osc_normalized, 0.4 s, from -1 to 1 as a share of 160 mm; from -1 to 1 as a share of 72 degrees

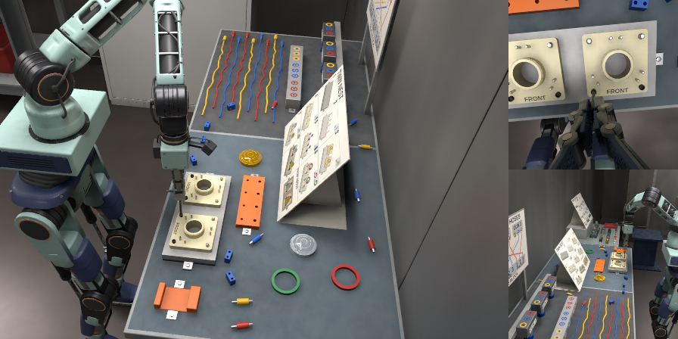R 364 -112 135, 0 -1 -100, 17 -99 1, 4. Base. Camera 589 -889 1001, -4 71 -70, 99 9 4

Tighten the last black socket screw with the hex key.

[0.000, 0.003, 0.073, 0.002, 0.001, 0.108, 1.00, 0.000, 0.000, 0.000]
